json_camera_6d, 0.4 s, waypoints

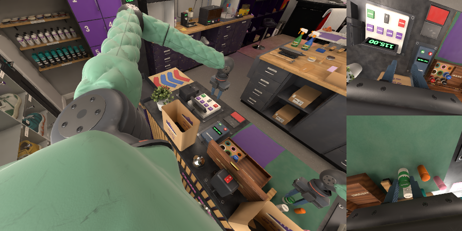R 592 416 631, -28 74 61, 55 64 -54, 29. L 280 -135 838, 0 64 77, 57 63 -53, 40. Base. Head 55 50. Camera 1693, -1 -64 -77
{"right": {"position": [0.592, 0.416, 0.631], "rotation": [0.788, -0.183, 0.588, 0.549, 0.642, -0.535], "gripper": 0.029}, "left": {"position": [0.280, -0.135, 0.838], "rotation": [0.818, -0.444, 0.365, 0.575, 0.627, -0.526], "gripper": 0.040}, "base": [0.000, 0.000, 0.000], "head": [0.959, 0.872]}

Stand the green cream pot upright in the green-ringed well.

{"right": {"position": [0.592, 0.414, 0.630], "rotation": [0.787, -0.182, 0.589, 0.549, 0.641, -0.536], "gripper": 0.026}, "left": {"position": [0.280, -0.135, 0.838], "rotation": [0.818, -0.444, 0.365, 0.575, 0.627, -0.526], "gripper": 0.040}, "base": [0.000, 0.000, 0.000], "head": [0.960, 0.872]}
